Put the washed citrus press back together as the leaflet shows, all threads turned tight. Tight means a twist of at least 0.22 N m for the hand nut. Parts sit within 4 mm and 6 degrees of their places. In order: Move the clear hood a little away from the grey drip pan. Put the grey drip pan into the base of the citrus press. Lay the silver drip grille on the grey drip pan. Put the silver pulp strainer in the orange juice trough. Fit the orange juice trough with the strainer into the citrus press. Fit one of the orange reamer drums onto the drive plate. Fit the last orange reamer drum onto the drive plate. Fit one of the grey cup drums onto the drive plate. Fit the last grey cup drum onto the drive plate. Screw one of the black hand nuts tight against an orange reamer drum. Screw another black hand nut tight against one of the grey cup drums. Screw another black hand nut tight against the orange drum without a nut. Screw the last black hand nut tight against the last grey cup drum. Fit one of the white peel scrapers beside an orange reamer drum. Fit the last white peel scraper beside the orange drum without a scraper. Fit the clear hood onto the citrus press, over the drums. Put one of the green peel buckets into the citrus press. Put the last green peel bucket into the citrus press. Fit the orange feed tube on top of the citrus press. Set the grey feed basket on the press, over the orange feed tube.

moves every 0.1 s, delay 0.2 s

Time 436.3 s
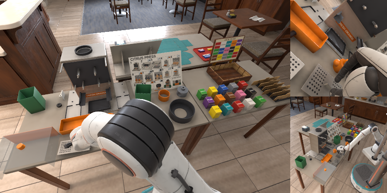C548 R443695352524596512479493598005t521547677i522583679m509562606r486557594l470555585e497556277

Rt500505500i500496500
Rt500505500i500499499
Rt500505500
Rt500504499i501492498m500500499r500500499
Rt501509496i503485496m500500496r500500496l501501497
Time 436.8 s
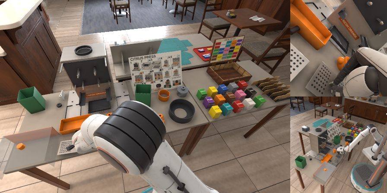C548 R443699352524596512479493598000t521553677i523578679m509562606r486557594l470555585e495557278

Rt501513495i503480494m500499495l501501496
Rt502515495i503483494m500500495r500500496
Rt501517495m500500495r500500496l501501496
Rm500500496r500500496
Rt501516495m500500496r500501496l501501497
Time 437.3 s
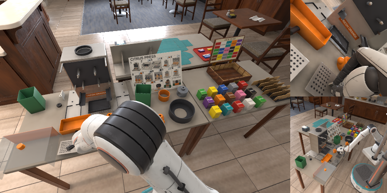C548 R443699352524596512479493597000t521552677i524574678m509562600r486557590l470556581e495557278

Rm500500496r500501496l500501497
R501499499m500500496r500501496l500501497
R501488498500502501500m500500496r500501496l500501497
R501474496501504502500m500501496r499501496l500501497
R502463488501502502500
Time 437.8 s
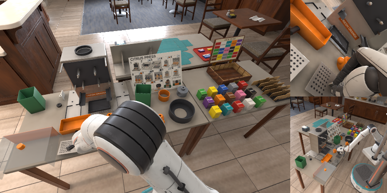C548 R443698351524596512479493598000t521552677i524574678m509562594r486558584l470558575e496556277

R504461476501499501500t502516495m500502497r499502498l500501498
R506460464501495501500
R508460455501491500500
R509460452502489501500
R509460454502489501500
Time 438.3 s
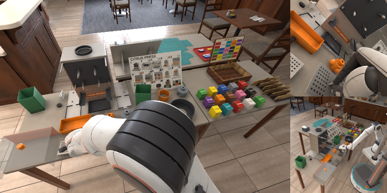C548 R445679339520597515477489597000t521553677i524574678m509564589r485560580l469560572e511542264

R505463464502490502500
R499466478503491502500
R490476503503495501500
R482487527502500500500
R477501546502503500500
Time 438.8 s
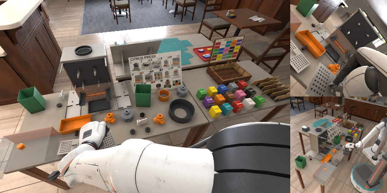C548 R445659323512596526460481590000t521553677i524574678m509564589r485560580l469560572e528534253

R477511555502505500500
R479518560502506500500t503517495i502486495r500501499
R480520560503507501500
R481521559503506501500
R481521559504505502500
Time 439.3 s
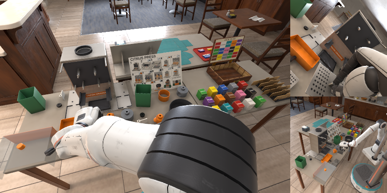C548 R434663349516595527468480592000t521553677i524574679m509564589r486561580l469560572e508544267

R481522559505505503500
R481523557505505504500
R484522553505504504500
R488520549505503504500
R491517543
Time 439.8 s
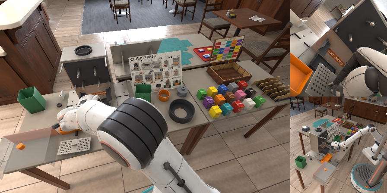C548 R423676381517594528478476594000t521553677i524575679m509564589r486561579l469560572e493564285

R493515535503500502500
R495513529
R495512524
R495508521
R495505518
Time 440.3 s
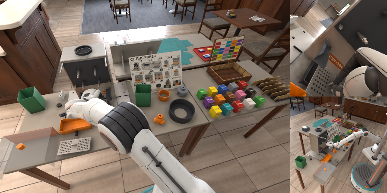C548 R418686401516594530481473594000t521553677i524575679m509564589r486561579l469560572e488580296

R497502512
hold
hold
R500498499501500501500
hold
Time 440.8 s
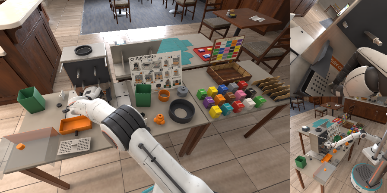C548 R417689408515594531481472594000t521553677i524575679m509564589r486561579l469560572e487585298

hold
R499499503502500499500
R498501507503501498500
R498504506t504516494
R500506502
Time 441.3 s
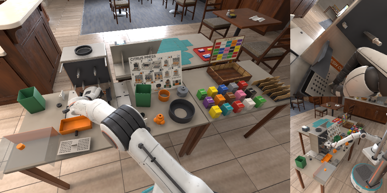C548 R416689409516593533481470593000t521553677i524575679m509564589r486561579l469560572e486588299

R501506500
R500506500
R500505500
R501502499
hold
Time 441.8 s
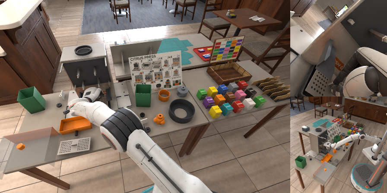C548 R416693410517593534482469593000t522553676i524575679m509564589r486561579l469560572e485591300

hold
Rt503514496i502488496
R501498499500501500500t501506498i501495498
Rt500499500i500501500
Rt500499500
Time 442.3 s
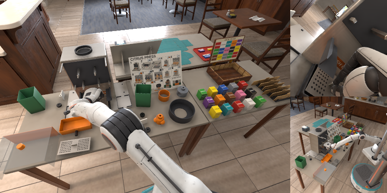C548 R416693410517593534482469593000t522553677i524575679m509564589r486561579l469560572e485591300

R500499499500499500500t500498500i499502500
Rt500498500
R501498499t500494500i499509500m500498506r500498505l501498504
R502497497t500496500i499510500m500499506l500498504
R505491487t500498500i499508500m500498511r500496506l501497508
